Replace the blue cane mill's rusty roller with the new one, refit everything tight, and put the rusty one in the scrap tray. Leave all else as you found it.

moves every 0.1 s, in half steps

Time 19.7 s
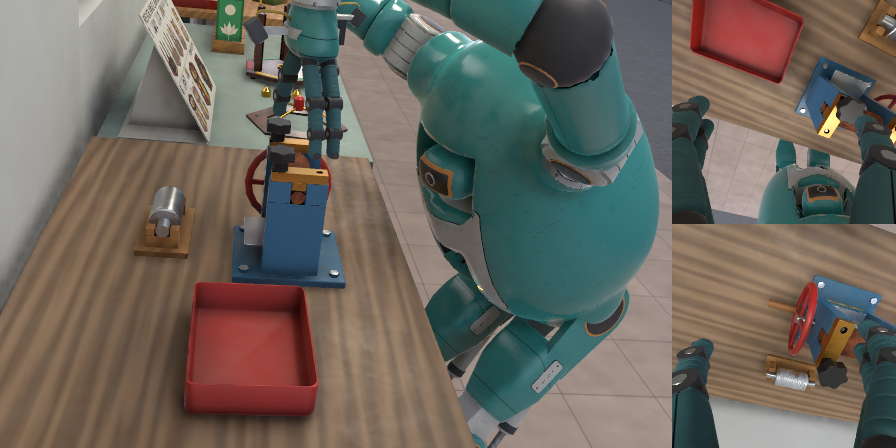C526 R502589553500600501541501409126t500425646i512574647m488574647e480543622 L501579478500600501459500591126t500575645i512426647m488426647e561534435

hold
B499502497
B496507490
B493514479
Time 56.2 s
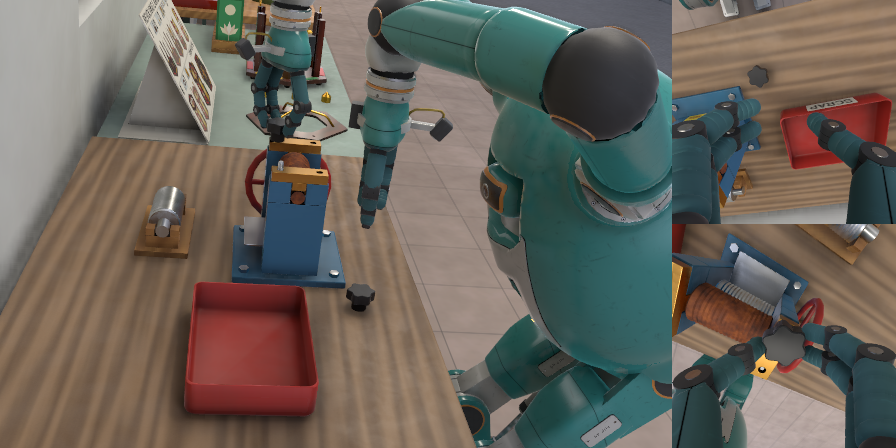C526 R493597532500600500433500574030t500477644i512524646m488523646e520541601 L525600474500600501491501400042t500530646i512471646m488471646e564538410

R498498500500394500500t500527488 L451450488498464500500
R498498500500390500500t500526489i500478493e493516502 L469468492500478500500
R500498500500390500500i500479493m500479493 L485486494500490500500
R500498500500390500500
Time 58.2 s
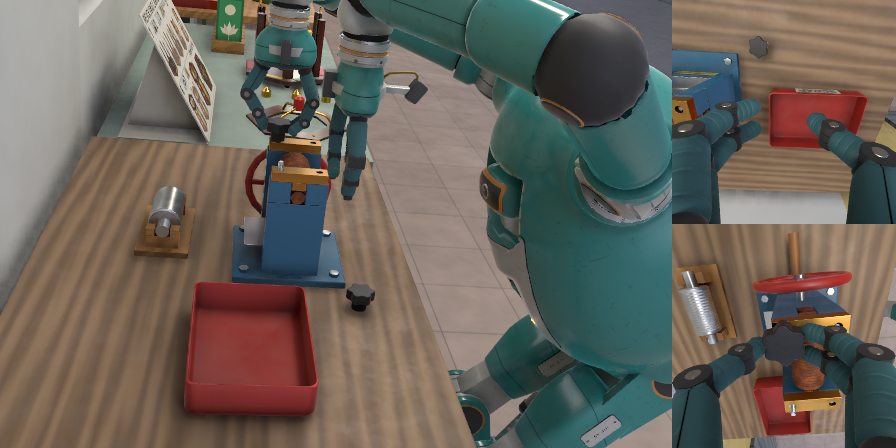C526 R493597531500600500599500515030t500476644i512523646m488523646e514556601 L517592472500600500510500401042t500530646i512471646m488471646e562536412

R503498505500390500500t500506498i500495499m500495499
R501500504500398502500t500499500i500501500m500501500
R501500504500436502500t500499500i500502500m500502500
R500500502502486500500t500498500i500504500m500504500
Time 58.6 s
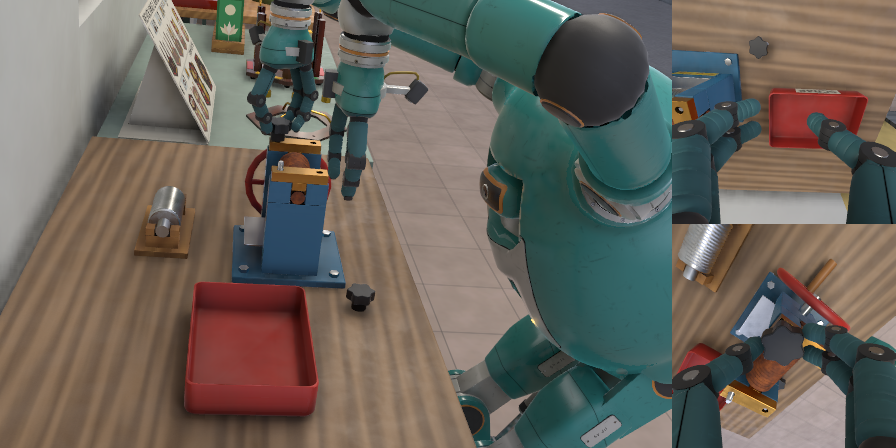C526 R493597532500600499567501574034t500473645i512525646m488524646e513559601 L517592472500600500510500400042t500530646i512471646m488471646e562536412

R500500502502546499500t500498500i500504500m500504500e504486501
R500500500500594500500t500498499i500503500
R500500500500614500500
R500502500500616498500e505486503
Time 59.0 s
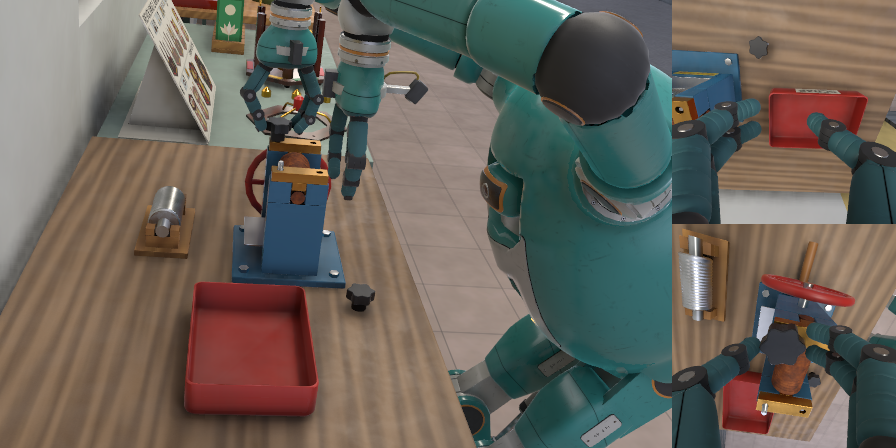C526 R493597532500600500596500527041t500470645i512528646m488528646e514556601 L517592472500600500510500400042t500530646i512471646m488471646e562536412

R500500500500618500500
R500498500500618500500m500501500
R500500500500618500500t500499501i500501500m500502500e507482504
R500500500500618500500
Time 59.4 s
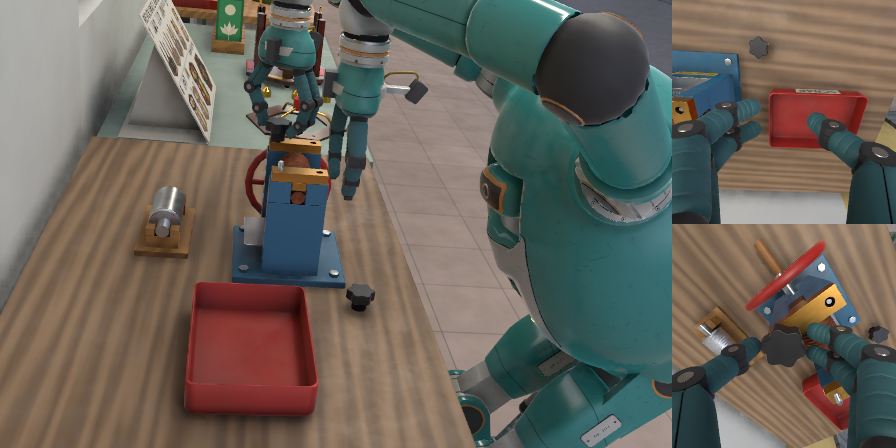C526 R493597532500600501582501442041t500470644i512528646m488529647e515552601 L517592472500600500510500400042t500530646i512471646m488471646e562536412

R500500500498618500500
R500500500498618500500i500501500e508480502
R500500500500618498500
R500498500500618498500
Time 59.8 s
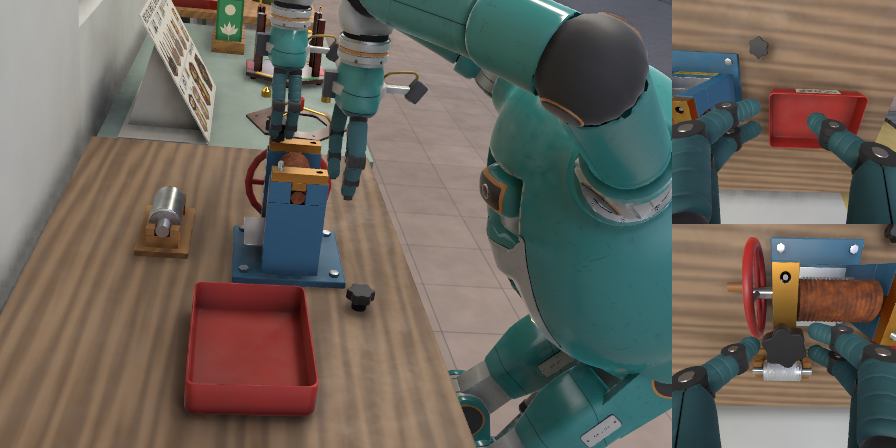C526 R493597532500600501506501400043t500469645i512529646m488530647e517549602 L517592472500600500510500400042t500530646i512471646m488471646e562536412

R500500500498618500500e508482502
R500500500498618500500
R500500500500618500500
R500500500500618498500e509480498
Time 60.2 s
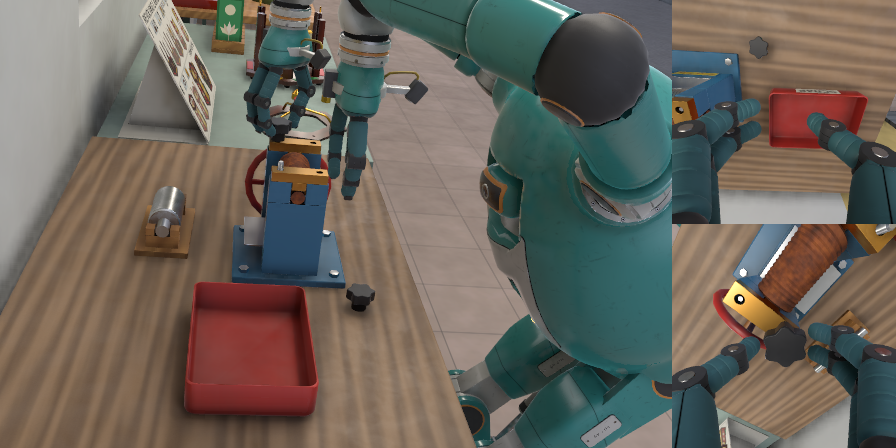C526 R493597532500600500434500425043t500469645i512530646m488530647e518545602 L517592472500600500510500400042t500530646i512471646m488471646e562536412

R500500500500618498500
R500498500500618500500e511478498
R500500500500618500500
R500500500500618500500e511478498
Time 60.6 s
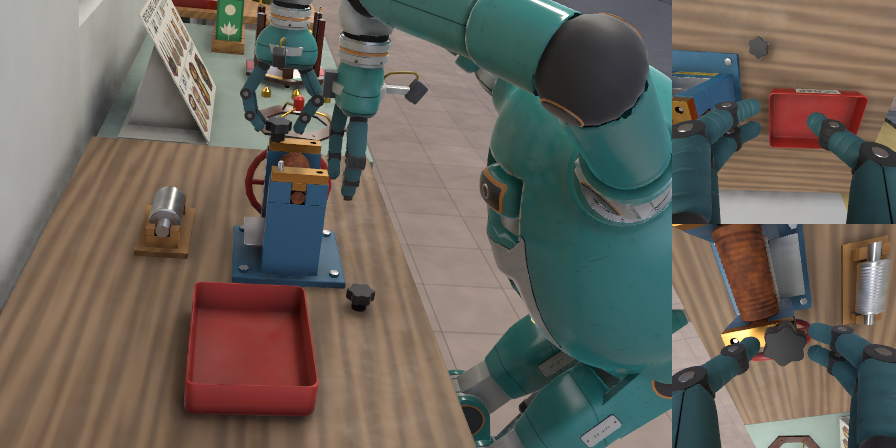C526 R493597532500600500401500515043t500469645i512530646m488530647e520541601 L517592472500600500510500400042t500530646i512471646m488471646e562536412

R500500500500616500500
R500500500500616500500t500504500i500497500m500496500e513476497
R500500500498618500500t500505500i500496500m500495500
R500498500498610500500m500495500
